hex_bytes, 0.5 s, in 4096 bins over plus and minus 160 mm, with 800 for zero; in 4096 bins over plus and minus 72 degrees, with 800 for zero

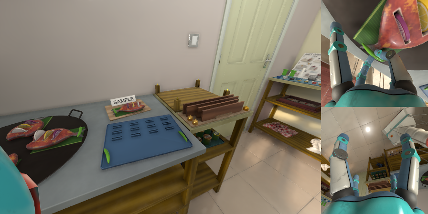R 435 -91 -163, 0 100 0, -77 0 64, 126, tips 0 -73 123, 72 0 123, 0 72 123, -72 0 123. L -444 304 119, 0 100 0, -37 0 93, 5, tips 0 9 123, 83 0 119, 0 -9 123, -84 0 118. Base. Head 40 27. Camera 333, 0 45 89, 100 0 0

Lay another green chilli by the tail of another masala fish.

8008008008008008000008008008008008008008008008008008008007FF80284C800800800FFF800800800800800800800800800800800800800800800800800
